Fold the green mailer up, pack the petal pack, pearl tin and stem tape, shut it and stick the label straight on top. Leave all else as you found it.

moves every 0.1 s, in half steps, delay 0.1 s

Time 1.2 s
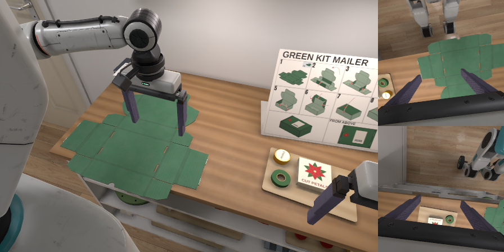C549 R575611285500600500406500534128e570569214 L478616354500600500406500533128e404560355

hold
B495500496
B484500485
B468501470
R499498493 L501496494 B455502457
B446502450
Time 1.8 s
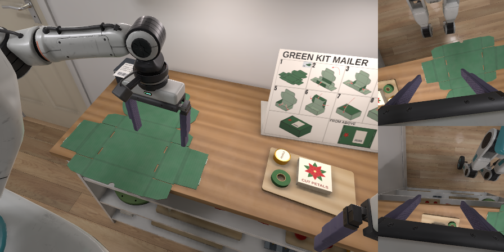C549 R573611268500600499408500539128e565569202 L481617343500600499408500539128e406560350

B444502447
L500500500 B447503450
R500500500 B455502457
B467501469
B482501483
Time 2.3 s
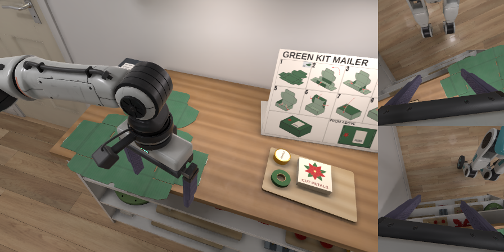C549 R562611217500600500417500555128e541568153 L485616308500600500417500555128e413560328

R502502505 L499502506 B495501498
L499504506 B502500514
L501502503 B502499529
R500500500 L500500500 B500500542
R499500502 B499500553
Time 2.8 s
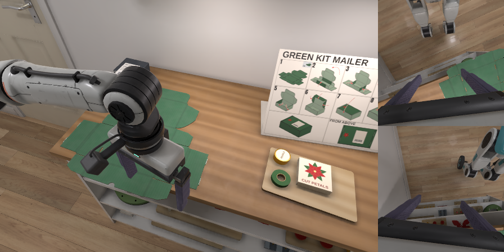C549 R561611221500600500415500552128e540569151 L480617309500600500414500552128e409560325

B499500562
L499500502 B500500568
R499500502 B500500571
B500500572
B500500569
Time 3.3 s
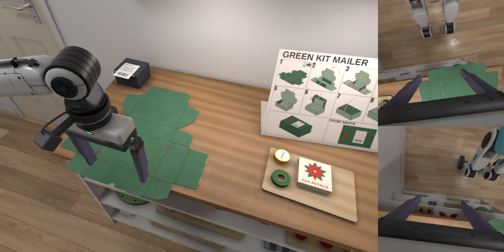C549 R555611256500600500404500529128e552569182 L455616321500600500404501529128e383560319

B500500563
B500500554
B500500542
R501500498 B500500529
L503500499 B500500515
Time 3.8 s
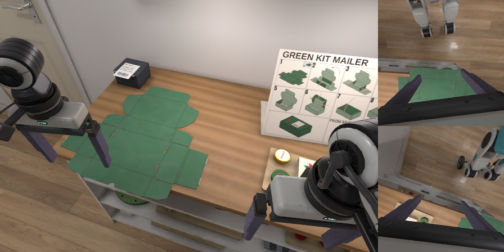C549 R544611283500600500400500509128e557569213 L433616326501600500400501509128e361560309

R504498497 B504500501
R503500499 L503500499 B515500488
B530499476
R500502504 B544499467
R502502501 B553499461
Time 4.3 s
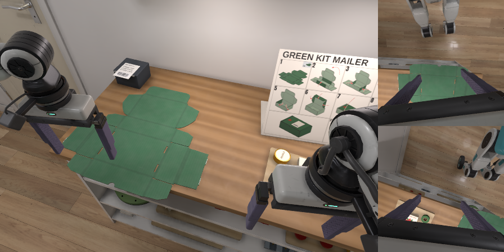C549 R547611287500600500401500512128e557569217 L438616334501600500401501512128e363560316

L502502501 B557498458
B556497458
B551498462
B542499468
B529499478
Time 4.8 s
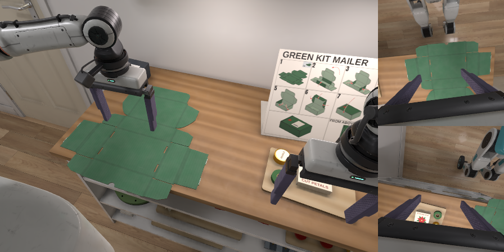C549 R561611297500600500404500527128e560569225 L460617359500600500404500527128e384560352

B513500489
R498500499 L497498496
hold
L499498502
R502500501
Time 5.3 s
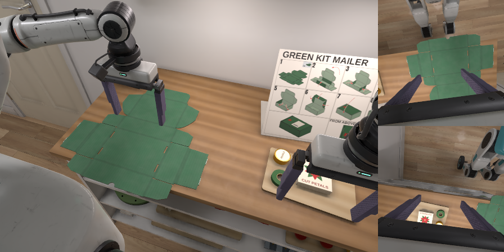C549 R563611297500600500405500530128e561569227 L464616363500600500405500530128e390560361

hold
hold
hold
hold
L501502503
L501506514505504498500
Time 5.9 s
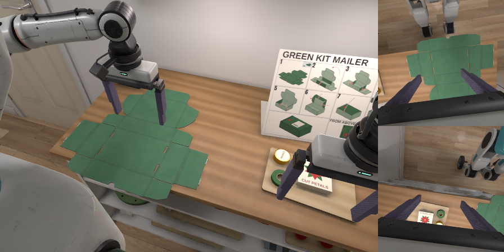C549 R563611298500600500405500530128e561569227 L464616363500600500404500530128e390560361

L502512535513512493500
L500516555521518491500
L502520573529526488500e465502506
L503520588538534488500e460502506
L500514598544544489500e451508508
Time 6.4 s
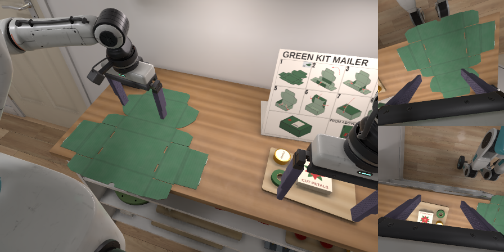C549 R563611298500600500405500530128e561569227 L465621377509598518411500545128e385561363

L500510602551552493500e444508507
L502504598556560496500e441510505
L504496586561568501500e431512502
L506488566565576505500e428512498
L508482540568580509500e426512495
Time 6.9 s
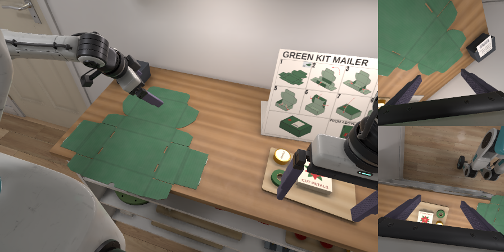C549 R563611298500600500405500530128e561569227 L465622403533578552448469580128e370564364

L512482511570584510500e422514490
L514486478567586511500e422514486
L511490449561582512500e428512482
L506494429557576512500e432510480
L501498417552570509500e437510478
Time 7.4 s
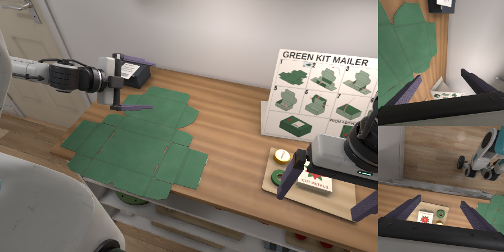C549 R563611298500600500405500530128e561569227 L468618399570550551514420558128e350567361

L497502412545562506500e448510479
L493504415537554504500e454510480
L490504425530544503500e462508482
L491504441521532502500
L496504461512520502500
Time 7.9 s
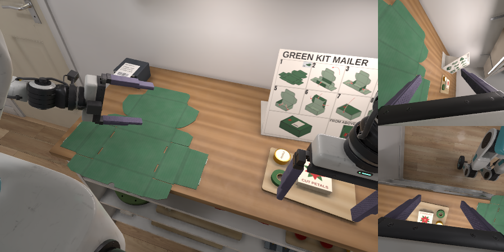C549 R563611298500600500405500530128e561569227 L466619376588539526537408511128e336569355

L499502481504510500500
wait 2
L499500502500500500500
hold
L502500501
L504494497507504499500
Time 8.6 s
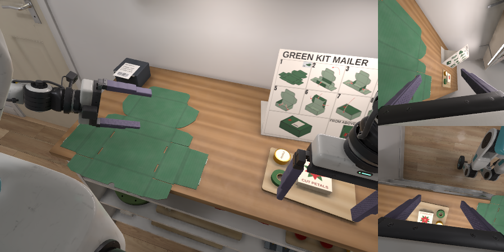C549 R563611298500600500405500530128e561569227 L466619373590538522538408505128e334570354

L507482490517514498500
L512472481529522497500
L514464473540530496500
L515458463552540496500
L511458454565548496500
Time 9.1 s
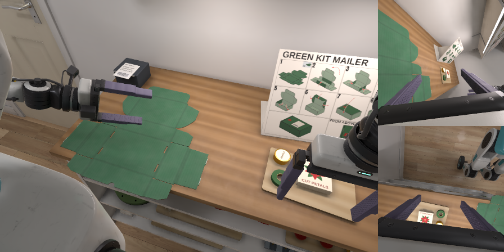C549 R563611298500600500405500530128e561569227 L468613369594532515535409479128e334569354

L505464444577554496500
L494474438583558497500
L484492437591562499500
L472510442598566502500
L459530453603568507500
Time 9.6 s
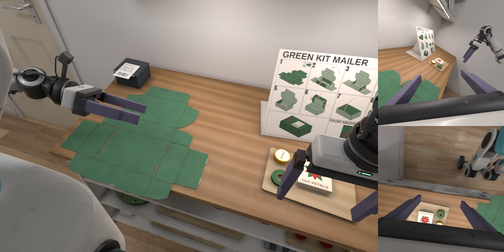C549 R563611298500600500405500530128e561569227 L468605354595530487503452412128e332568352

L444548473605570511500
L432562496605572515500
L423570522601572522500e497494496
L413568549598568529500e496494495
L405562572591564533500e494494494
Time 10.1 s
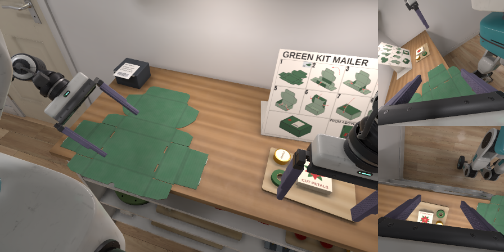C549 R563611298500600500405500530128e561569227 L452619349573563474442538428128e330566351

L400548590584558538500e494494494
L400534599576552540500e497490494
L403516602566544542500e498490495
L407502598556536543500e499494497
L417490587546528540500e500498500
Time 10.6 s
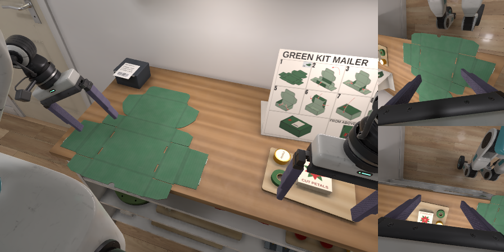C549 R563611298500600500405500530128e561569227 L425630373538592504408538504128e328565348

L429484573538522536500
L442482558530516529500
L460484542520510522500
L475490525511506513500
L490496510506502506500
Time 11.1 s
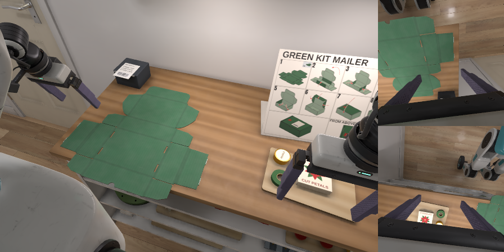C549 R563611298500600500405500530128e561569227 L407627391513594530405503530128e327564348

L496500503
hold
hold
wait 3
R499504502
R496510507503502504500
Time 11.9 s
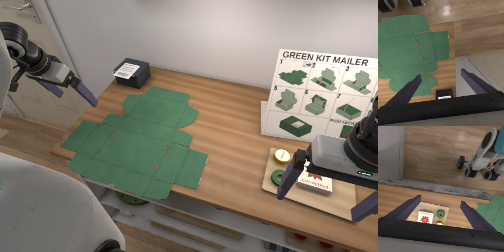C549 R563611298500600500405500530128e561569227 L406626393511594533405500531128e327563347

R493518514504506505500e505518507
R490524524505508507500e510532512
R483532532507508508500e511538517
R478536542509508509500e513542523
R467538553510508512500e514544533
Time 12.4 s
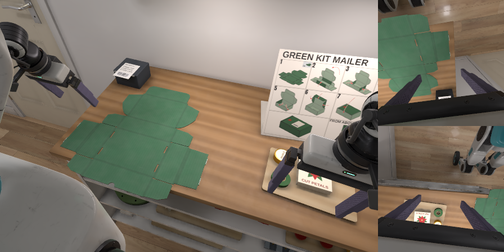C549 R560618304494600505407493535128e563575229 L406626393511594533405500531128e327564347

R457540563509508514500e514548541
R448538572510506512500e513546552 Le500500500
R437534580509504509500e512538563
R427524586510502507500e508530574
R419518588508500506500e505520580
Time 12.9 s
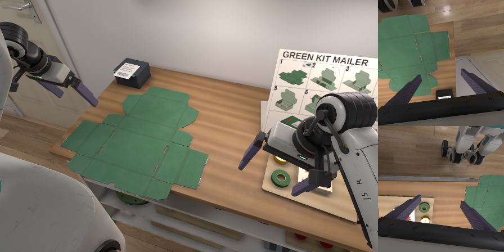C549 R546628323484598513410480540128e566588242 L406626393511594533405500531128e327564348

R413512587510498503500e500512586
R408504585509496500500e495500590
R405500576507496495500e492482588
R412496569509496491500e486470586 Le499508502
R416494560508494489500e482462581
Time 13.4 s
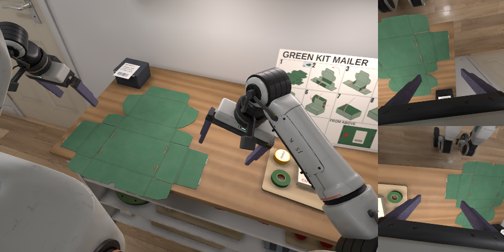C549 R521630345485597519409479536128e565589267 L406626393511594533405500531128e327563348

R425492551509496487500e477454574 Le500502500
R435490542510496485500e472448566
R446492533509498482500e474448554
R459492530509498482500e470444548
R469492524508498484500e475448534
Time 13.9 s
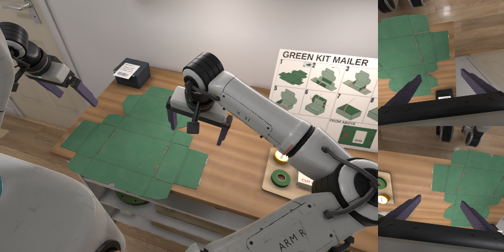C549 R503627358499596526406490532128e559576287 L406626393511594533405500531128e327565348

R479496518507500486500e477458526
R485496515506500489500e477464522
R490496510505500491500e484472514
R494496506506500494500e489484508
Re497494501
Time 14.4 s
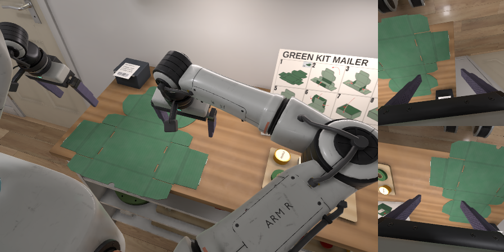C549 R499626362510594532405500531128e552565295 L406626393511594533405500531128e327564348

R500500500500500500500
hold
hold
hold
R508500520500500500460 L509500521500500500460
R513500539500500500460 L516500538499502502460
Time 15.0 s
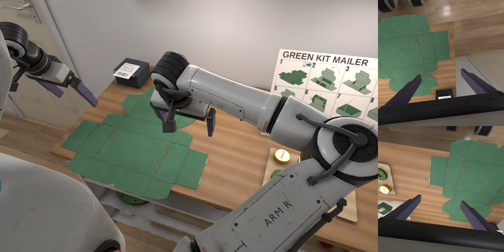C549 R499626362511594533405500531128e551564295 L406626393511594533405500531128e327564348

R511502531500500500460 L514500530499502502460
R504500509500500500500
R498498499500500500460 L500498500501500498460
R498498499500500500460 L499500502501500498460
R500500500500500500460 L499502502500500500460
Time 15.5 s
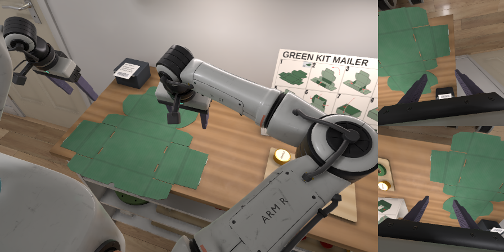C549 R500626367511594532405500531067e550565297 L408626398511594532405500532082e331564350

R500500500500500500460 L500500500500500500460
R500500500500500500473 L501500498500500500460
L500500500500500500479
hold
hold
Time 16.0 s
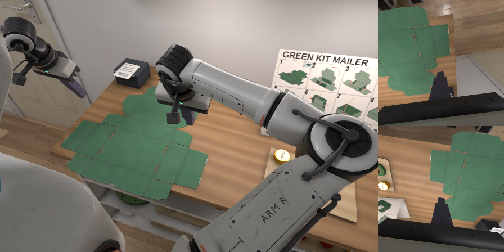C549 R500626367511594532405500531000e550565297 L408626398511594532405500532000e331564350

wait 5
R505540507 L505540507
R509582516 L509582516
R513604523 L512604520e515534519
R513606523 L512606520e521532520
R512598520 L511598517e524530519
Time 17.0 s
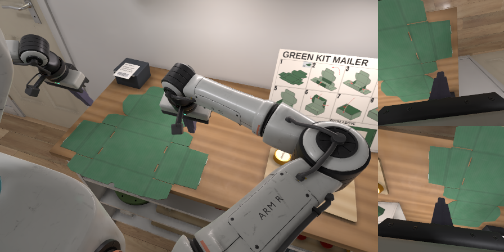C549 R502641370511594532405500531000e551571299 L410641401511594532405500532000e333569353

R509586518 L509586516e518534517
R506562514 L509562514e516526513
R504540509 L505540507
R503518504 L503518504
hold
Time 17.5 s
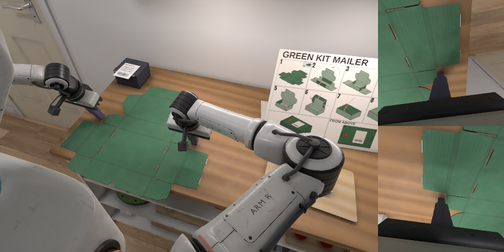C549 R504661375511594532405500531000e550581302 L412661405511594532405500532000e338576357

hold
R494502503500500500500 L507504499
R486498504 L514498496
R486488504 L516488495
R492476502 L510476498
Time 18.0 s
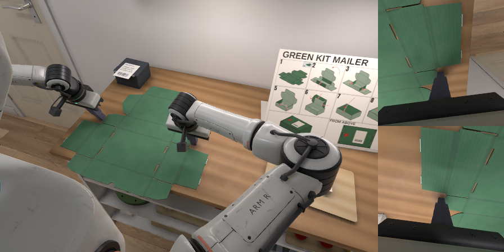C549 R503661375511594532405500531000e549581303 L413661405510594532405500532000e339576358

R487468502 L513468498501500498500
R484466505 L516466495
R478464507 L520464492
R473462508e487474511 L525462491
R468464510 L532464490
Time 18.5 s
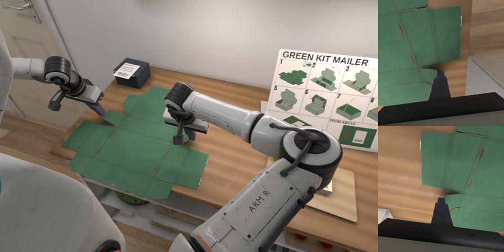C549 R502653376512594532405501532000e548578304 L415653404509594533405499531000e340573358

R462468512 L539468487
R456474515 L544476485
R450482517500498504500 L548482482497500496500
R448494518495498513500 L551494482489502492500
R447504515491498525500 L551502484478502486500
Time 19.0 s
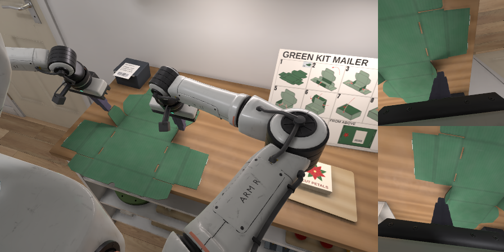C549 R492644379511594532405500531000e542573309 L425645401510594532405500531000e347569360

R449512516489498530500 L551508484473502483500
R449516516489498530500 L551516482474502481500
R452526513490496531500 L543526482474504481500
R459534512491496529500 L538536484475504482500
R470542509490496527500 L529542488476504485500
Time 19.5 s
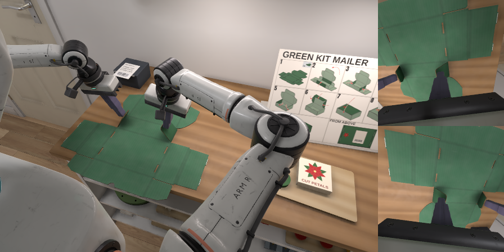C549 R478648383485596522407479530000e539580313 L438648396525596509407521531000e352575363

R478544507491496525500 L521544491478506486500e509538505
R487542502491494520500 L512542495481506490500e512532504
R493536501493494514500 L506536497485504494500
R496524500 L503524499492502498500
R497512501 L503514499
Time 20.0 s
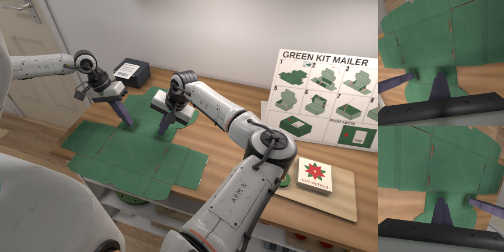C549 R473659384465593512412463529000e538591313 L443659394535593489412537529000e356584365

R497512501498500499500
hold
hold
R501472498 L501468498
R503434495 L497426496
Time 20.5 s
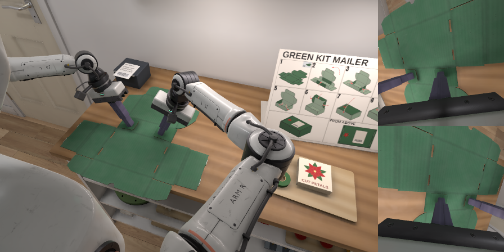C549 R473659384464593512412463529000e537591314 L443659394535593488412537529000e356585365

R506418485 L484414487
R507432470 L468436471
R513462446499500497500 L442470451502500505500
R517488421497500494500 L422494434505502512500e432474471
R521504405495498488500e542482454 L411510425506504519500
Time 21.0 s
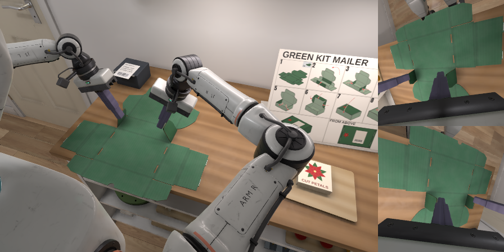C549 R475644377465593512412463529000e543584309 L436643388534593489411536529000e346577361

R525512398493496483500 L407520428506504523500
R528520400493496478500 L402530432507504524500
R531528399492498477500 L402534432507504524500
R533530400492498477500 L403534435507504526500
R534532402492496477500 L409534441507504524500
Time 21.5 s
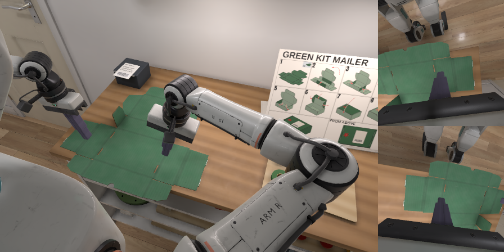C549 R482647350480598507406479529000e553580298 L411649368515599496407516534000e329575352

R532530410491496479500 L435542456506504519500
R527530419491498479500e509494487 L463546476502502513500
R519538447494498486500 L484542492500500509500
R510542473496498491500 L497532496
R504538488 L511516497e510498512
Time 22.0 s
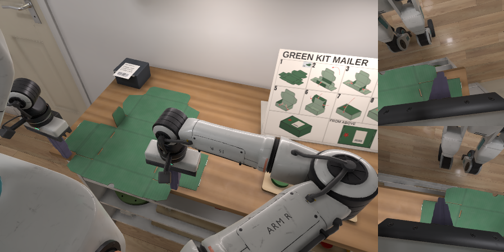C549 R489656329498600501404498527000e556580292 L396660358500600500407500537000e323578347

R498526499 L516502495e516492513
R489514503 L512488495
R484502505 L505478498
R486488504 L507470499
R489476503 L511468497
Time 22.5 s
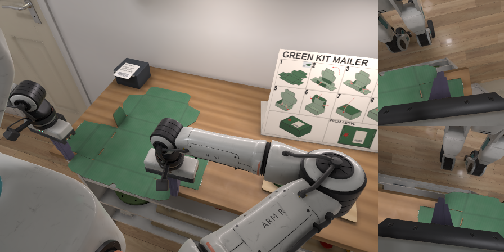C549 R488662327501600499404501527000e554582295 L398659358499600500407499536000e326577350

R494470503 L514464496
R492468502 L519464494
R488466505 L525466491
R483466507 L531468489
R475466509 L538474488
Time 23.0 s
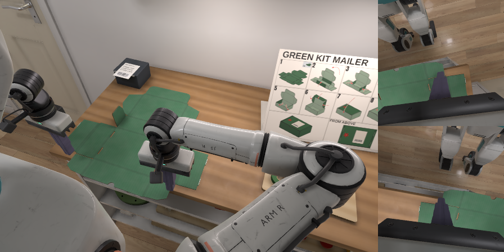C549 R486654329500600500404500526000e553579297 L403650356500600500407500537000e329573351

R468468510 L543480487499500497500e537480520
R461472513 L549488485497498489500
R457480513501500503500 L550496483491498482500
R452488518503502511500 L550508483492498477500
R449496518506504519500 L550516483493496476500
